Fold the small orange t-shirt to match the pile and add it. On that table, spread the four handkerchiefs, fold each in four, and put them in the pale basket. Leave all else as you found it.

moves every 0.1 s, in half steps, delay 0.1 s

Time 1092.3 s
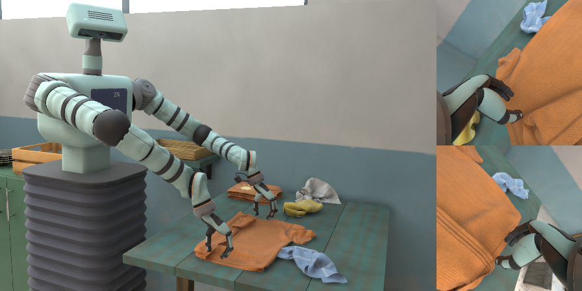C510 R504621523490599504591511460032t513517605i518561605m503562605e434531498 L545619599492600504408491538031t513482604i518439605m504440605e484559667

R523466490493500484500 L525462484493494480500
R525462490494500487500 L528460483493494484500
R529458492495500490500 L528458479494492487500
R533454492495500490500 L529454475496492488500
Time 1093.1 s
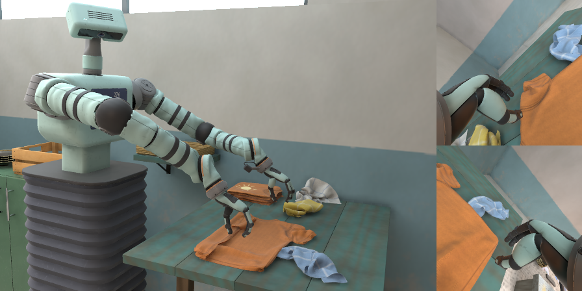C510 R518603519507600497591492459032t513517605i518561605m503562605e436524499 L559601590512599497405512529031t513482604i518439605m504440605e488555659

R507484498 L505484493
R500492500 L499492497
L498496499498500499500
hold
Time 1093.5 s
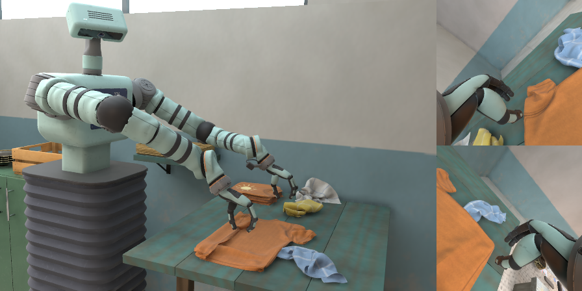C510 R520602519508600497591491460032t513517605i518561605m503562605e437523499 L560599589513599496405514527031t513482604i518439605m504440605e488555658

hold
B502500500
B510500500
L498498499 B520500500
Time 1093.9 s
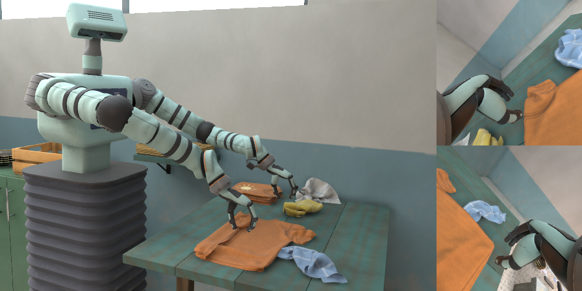C510 R520601519509600496591491460032t513517605i518561605m503562605e438523498 L561598588514599496405515527031t513482604i518439605m504440605e490555657

B524500500
B519500500
hold
hold
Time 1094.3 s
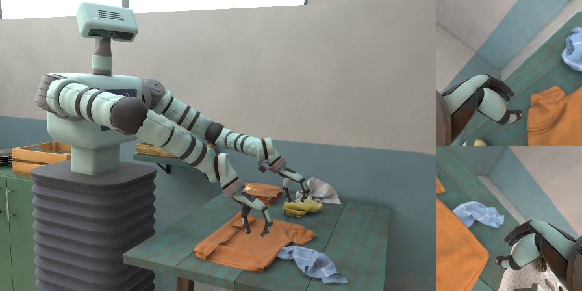C510 R530604514507600497591492459032t513517605i518561605m503562605e445523495 L571601584512599496405513527031t513482604i518439605m504440605e497555654

hold
hold
hold
hold
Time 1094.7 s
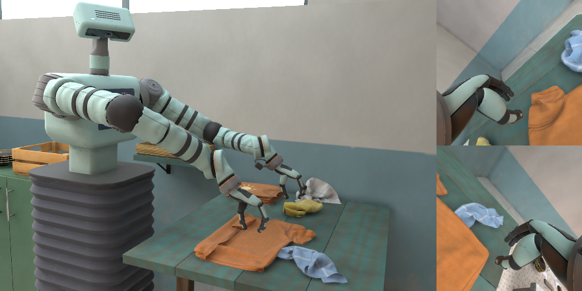C510 R527601516509600496591491460032t513517605i518561605m503562605e445523495 L567598585514599496405515527031t513482604i518439605m504440605e497555654

hold
hold
hold
hold
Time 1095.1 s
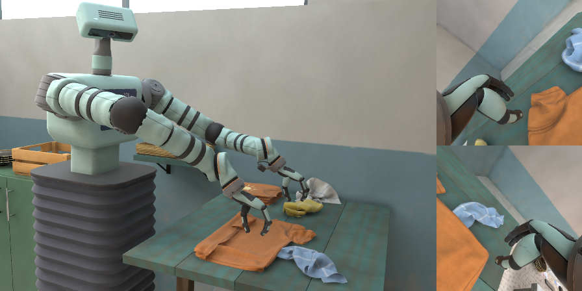C510 R528602515508600497591491460032t513517605i518561605m503562605e445523495 L569599585513599496405514527031t513482604i518439605m504440605e497555654

hold
hold
R501498498e503504499 L501496498e505506498
R498496499e502506494 Le506512500
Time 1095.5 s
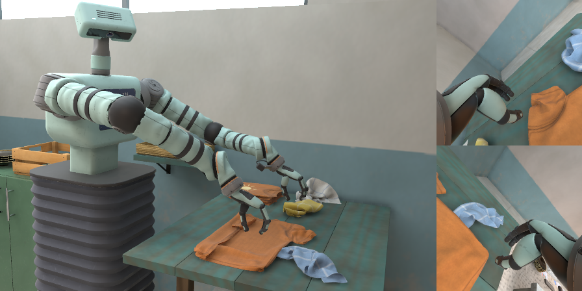C510 R528602515508600497591491460032t513517605i518561605m503562605e445523495 L568599585513599496405514527031t513482604i518439605m504440605e497555654

Re501508492 Le507516503
Re502508490 Le509518504
R497494501e504512491 Le511522504
Re502512488 Le514524503
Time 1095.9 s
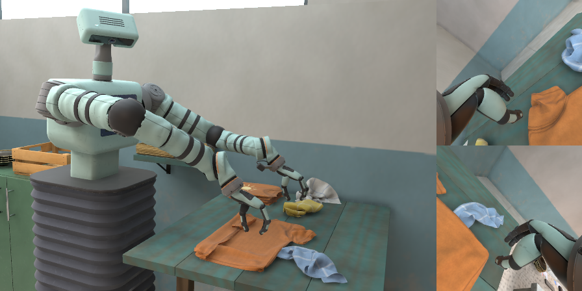C510 R528602515508600497591491459032t513517605i518561605m503562605e445525493 L568599585514599496405514527031t513482604i518439605m504440605e499560656

Re502512488 L497494501e514526503
Re503512486 Le514528503
Re503514486 L498492499e516528502
Re503516486 Le517530500
